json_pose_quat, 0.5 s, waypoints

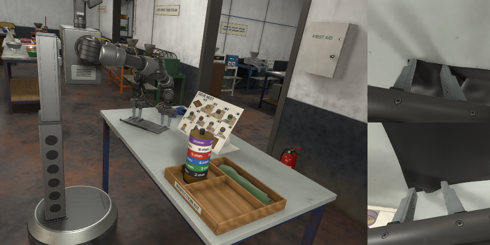R 588 -40 27, 0 0 -100, -52 85 0, 44. L 451 178 16, 0 0 -100, 52 -85 -1, 44. Base. Camera -119 -1567 654, 46 82 -34, 89 -45 12
{"right": {"position": [0.588, -0.040, 0.027], "rotation": [0.001, -0.273, 0.962, 0.002], "gripper": 0.044}, "left": {"position": [0.451, 0.178, 0.016], "rotation": [0.002, -0.962, -0.272, 0.001], "gripper": 0.044}, "base": [0.000, 0.000, 0.000]}

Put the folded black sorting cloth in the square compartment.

{"right": {"position": [0.575, -0.046, 0.047], "rotation": [0.002, -0.126, 0.992, 0.001]}, "left": {"position": [0.452, 0.177, 0.033], "gripper": 0.047}, "base": [0.000, 0.000, -0.001]}
